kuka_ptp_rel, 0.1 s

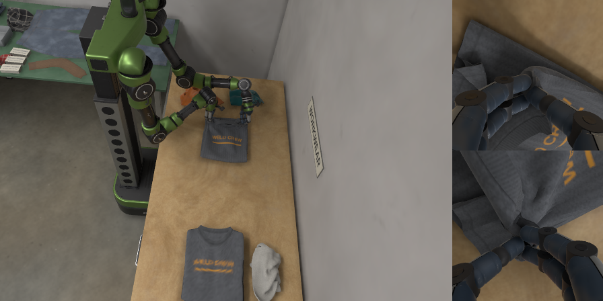R joints -39 2 109 12 -81 152, 409 50 882, 0 -16 -99, -39 -91 14, 0, tips 0 -12 144, 12 1 145, -12 0 146. L joints -8 21 80 42 -77 123, 621 49 883, 1 -15 -99, 41 -90 14, 0, tips 0 6 145, 12 -5 147, -12 -5 147. Torso joints 658. Base. Camera 376 -1245 2432, 7 57 -82, 99 2 10

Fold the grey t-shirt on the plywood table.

R: PTP_REL {A1 -0.83, A2 0.50, A3 -1.71, A4 -0.70, A5 0.87, A6 0.13}
L: PTP_REL {A1 0.86, A2 0.01, A3 -1.45, A4 1.27, A5 0.28, A6 -2.02}
